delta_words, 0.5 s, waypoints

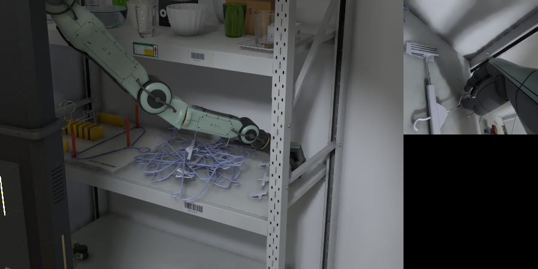R 300 877 1978, 35 94 -5, 77 -25 58, 15, tips 20 39 148, 31 74 150, 8 73 150, -13 48 80. Base. Camera 901, 0 35 94, 100 1 0

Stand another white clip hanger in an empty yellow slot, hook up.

R right 1 down 3 near 1 close 15t500507500i499488499m500490499r500500500 B500500500
